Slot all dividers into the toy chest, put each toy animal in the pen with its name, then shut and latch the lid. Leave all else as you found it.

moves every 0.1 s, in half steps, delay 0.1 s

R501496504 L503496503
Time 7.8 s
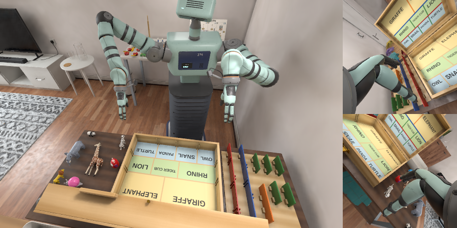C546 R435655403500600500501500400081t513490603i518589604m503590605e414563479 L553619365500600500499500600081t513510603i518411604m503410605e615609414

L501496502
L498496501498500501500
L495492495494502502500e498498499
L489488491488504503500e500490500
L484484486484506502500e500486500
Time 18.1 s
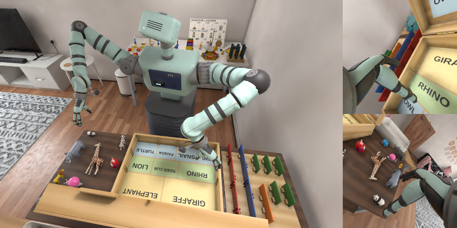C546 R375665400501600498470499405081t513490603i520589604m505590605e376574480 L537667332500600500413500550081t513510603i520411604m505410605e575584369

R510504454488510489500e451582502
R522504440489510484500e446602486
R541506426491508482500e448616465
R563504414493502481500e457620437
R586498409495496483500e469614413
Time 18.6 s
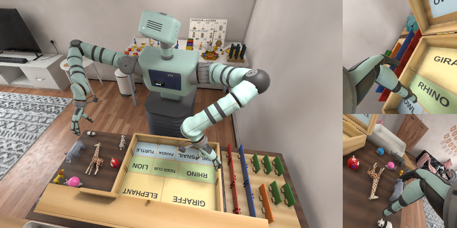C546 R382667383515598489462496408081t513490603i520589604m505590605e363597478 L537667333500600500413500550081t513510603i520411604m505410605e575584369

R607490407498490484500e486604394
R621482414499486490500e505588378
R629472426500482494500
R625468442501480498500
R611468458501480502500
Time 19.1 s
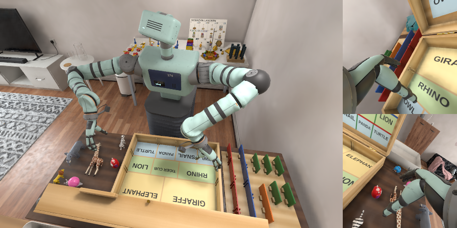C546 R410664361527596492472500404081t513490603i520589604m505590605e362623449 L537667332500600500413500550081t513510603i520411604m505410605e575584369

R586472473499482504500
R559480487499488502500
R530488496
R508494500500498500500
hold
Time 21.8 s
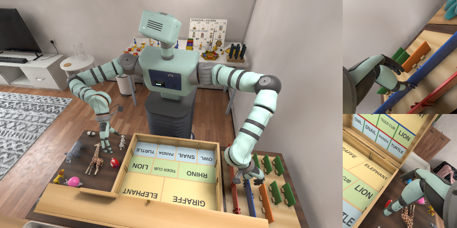C546 R431658354526597496485500401081t513490603i520589604m505590605e369625430 L585678316503600500401503515025t513479604i520443605m505441604e592594375

L502516501
hold
hold
hold
hold
hold
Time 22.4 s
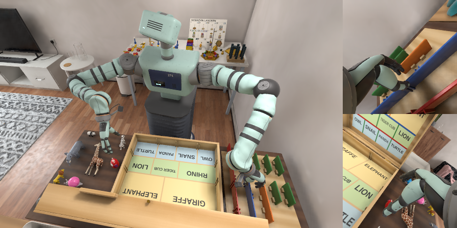C546 R431658354526597496485500401081t513490603i520589604m505590605e369625430 L587682315503600499401504514028t513481605i520441606m505440605e591597374

L499494502
L497494503
hold
hold
hold
L501510502t500494500i500506500m500505500
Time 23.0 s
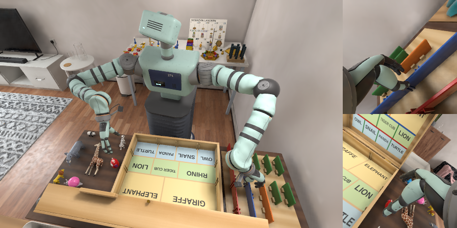C546 R431658354526597496485500401081t513490603i520589604m505590605e369625430 L586682315503600499401504514028t513481605i520441606m505440605e591596374

L501524502
L500530500m500505500
L500532500502500499500t500496499i500502499m500502499
L499528502t500492498i500505499m500504499
L499520502t499500500i501500500m500501500
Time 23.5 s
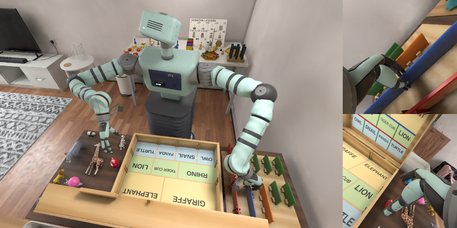C546 R431658354526597496485500401081t513490603i520589604m505590605e369625430 L586690315504600500401504514015t513474604i520447605m505446605e589600371

L501510502i500499500
Lt500503501
Li500499500
Lt500498500i500502500m500502500
Lt500495500i500504500m500505500
Lt500495500i500504500
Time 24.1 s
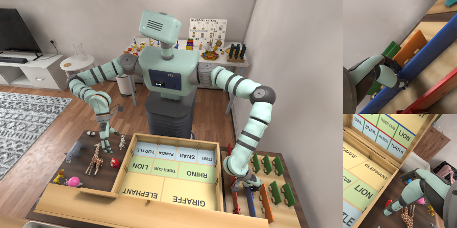C546 R431658354526597496485500401081t513490603i520589604m505590605e369625430 L586692315504600500401504514013t513473605i520448605m505448605e589602370

Lt500495500i500504500m500505500
Lt500495500i500504500m500505500
Lt500495500i500505500m500505500
Lt500499499i500502500m500501499
Lt501493497i499502499m500503498
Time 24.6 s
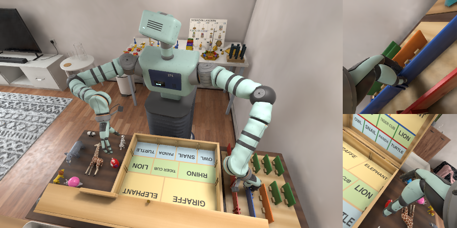C546 R431658354526597496485500401081t513490603i520589604m505590605e369625430 L586692315504600500401504514003t513469605i520453606m505453606e589602370

Lt501486495i499505498m499506497
Lt502482493i498507497m499508496
hold
Li498508497m500509496
hold
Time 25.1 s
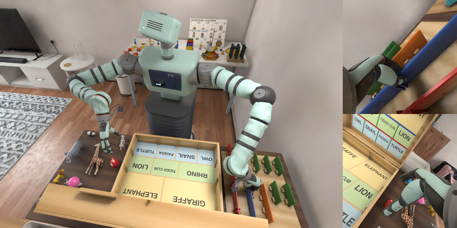C546 R431658354526597496485500401081t513490603i520589604m505590605e369625430 L586692315504600500401504514001t513467604i520453605m506454605e589602370

hold
R516496491498500501500t500505501i500492501m500494500 L499476502
R535494478498500499500t500511501i500486501m500489500 L499454502
R545492468498502499500t500512501i500487500m500488500 L501436502
R550494465496502499500t500512500i500489500m500488500 L499424502
R552494464t500511500i500488500m500488500 L493410504500496500500
